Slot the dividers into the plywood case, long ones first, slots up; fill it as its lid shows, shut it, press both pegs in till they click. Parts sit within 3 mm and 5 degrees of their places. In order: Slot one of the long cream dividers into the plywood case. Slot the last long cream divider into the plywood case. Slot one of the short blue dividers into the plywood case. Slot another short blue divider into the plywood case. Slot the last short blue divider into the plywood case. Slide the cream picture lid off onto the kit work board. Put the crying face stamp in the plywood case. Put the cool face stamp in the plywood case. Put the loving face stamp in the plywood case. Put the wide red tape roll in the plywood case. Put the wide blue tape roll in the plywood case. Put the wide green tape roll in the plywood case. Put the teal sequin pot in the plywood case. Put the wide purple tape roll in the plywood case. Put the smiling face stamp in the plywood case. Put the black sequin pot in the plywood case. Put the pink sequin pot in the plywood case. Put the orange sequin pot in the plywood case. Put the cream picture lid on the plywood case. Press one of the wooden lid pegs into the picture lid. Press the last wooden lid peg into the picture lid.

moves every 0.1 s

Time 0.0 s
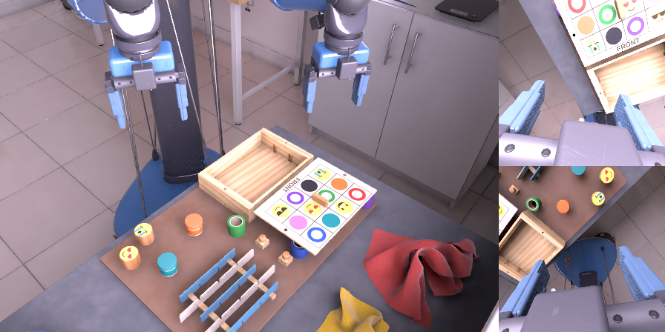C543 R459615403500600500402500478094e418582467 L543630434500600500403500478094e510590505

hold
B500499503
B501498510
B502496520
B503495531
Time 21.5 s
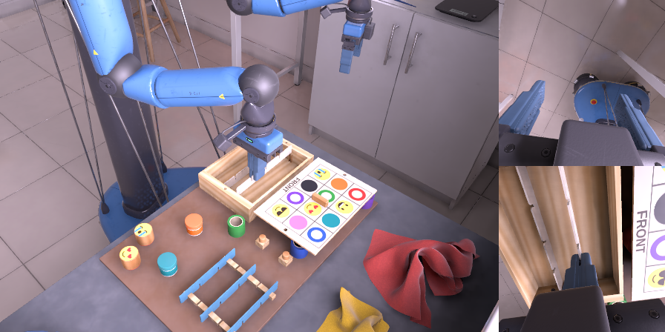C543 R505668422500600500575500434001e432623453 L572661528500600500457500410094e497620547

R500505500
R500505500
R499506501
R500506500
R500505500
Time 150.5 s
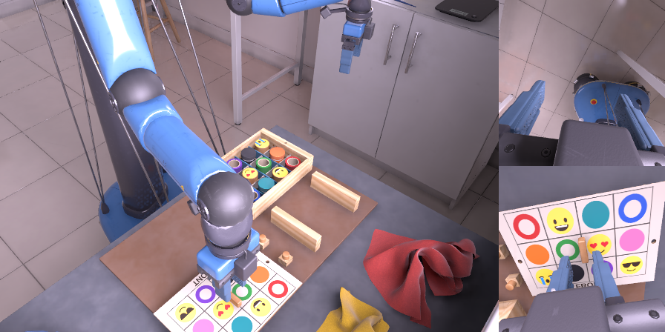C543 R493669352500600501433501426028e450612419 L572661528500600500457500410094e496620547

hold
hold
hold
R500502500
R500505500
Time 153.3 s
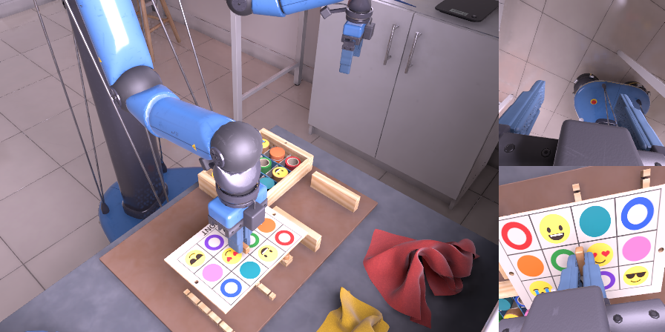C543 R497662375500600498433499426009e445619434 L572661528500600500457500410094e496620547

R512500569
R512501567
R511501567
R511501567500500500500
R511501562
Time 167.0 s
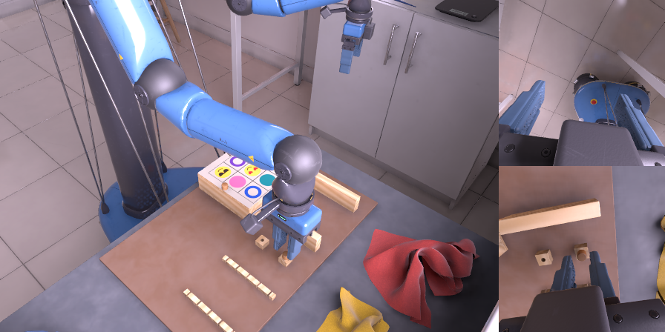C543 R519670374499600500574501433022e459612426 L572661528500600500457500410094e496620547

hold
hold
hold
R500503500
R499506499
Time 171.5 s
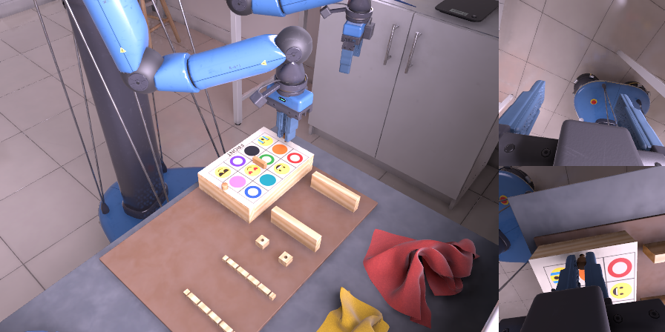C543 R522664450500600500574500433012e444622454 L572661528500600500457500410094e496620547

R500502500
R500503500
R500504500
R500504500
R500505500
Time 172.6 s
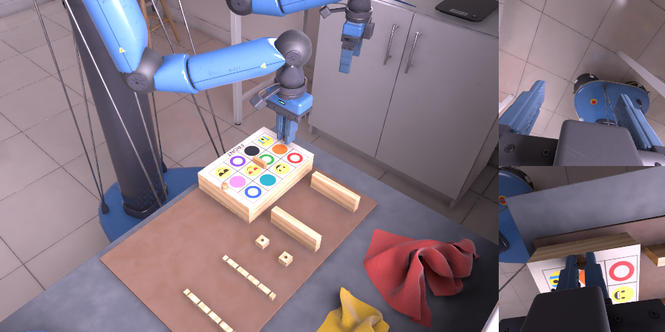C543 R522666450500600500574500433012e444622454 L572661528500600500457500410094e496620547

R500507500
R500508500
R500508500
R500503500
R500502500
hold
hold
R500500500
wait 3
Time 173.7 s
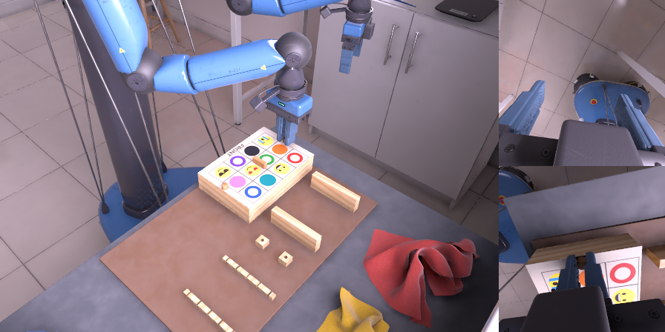C543 R522667450500600500574500433012e444622454 L572661528500600500457500410094e496620547

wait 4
R500500500500500500510
hold
hold
hold
R500498500
R500490500
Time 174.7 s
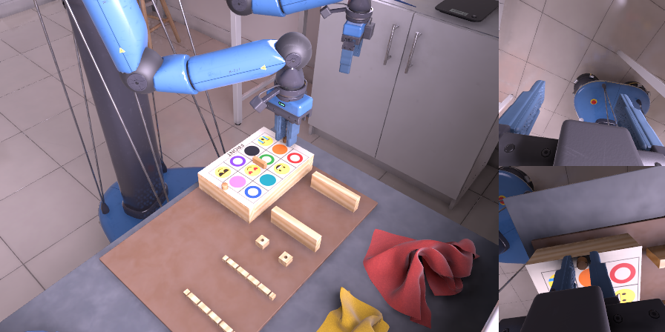C543 R522666450500600500574500433022e444622454 L572661528500600500457500410094e496620547

R502482500
R512477499
R525474498500500500540
R535475498500500500540
R539479498500500500540
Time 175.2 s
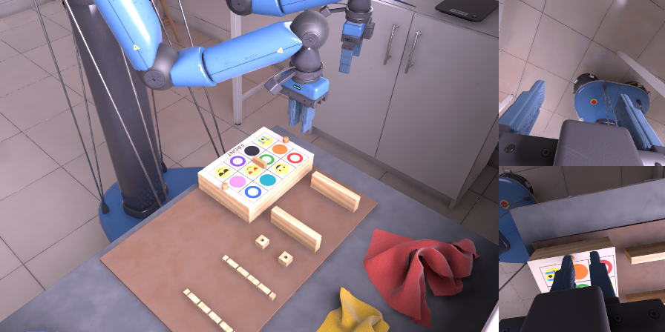C543 R532654449500600500574500433022e456619454 L572661528500600500457500410094e496620547

R532484498500500500540
R522489498500500500540
R510494499500500500540
R502498500500500499540
R499500500500500499532
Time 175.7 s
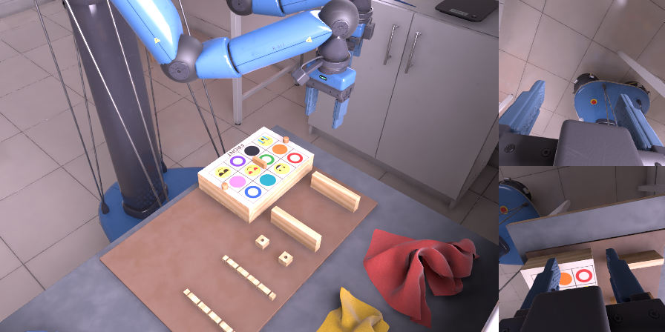C543 R542649448500600500574500433062e466614453 L572661528500600500457500410094e496620547

hold
hold
hold
hold
hold
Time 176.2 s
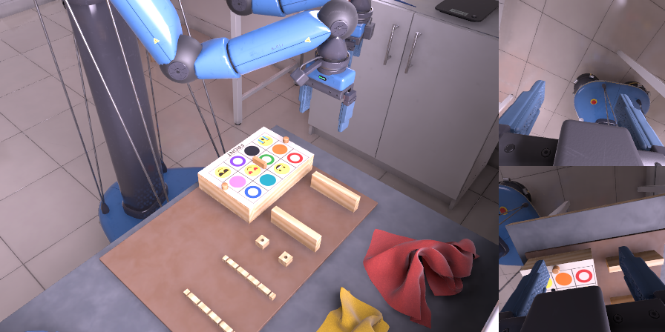C543 R542649448500600500574500433094e466614453 L572661528500600500457500410094e496620547

hold
hold
hold
hold
hold
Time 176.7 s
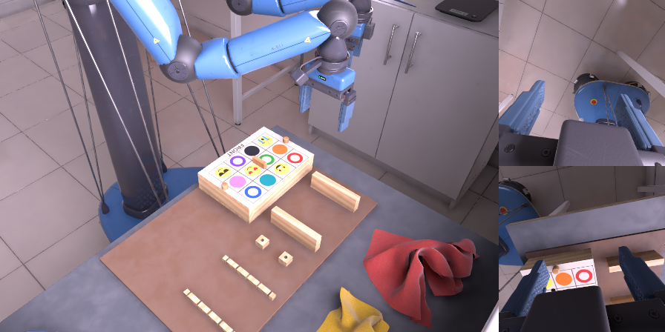C543 R542649448500600500574500433094e466614453 L572661528500600500457500410094e496620547

done
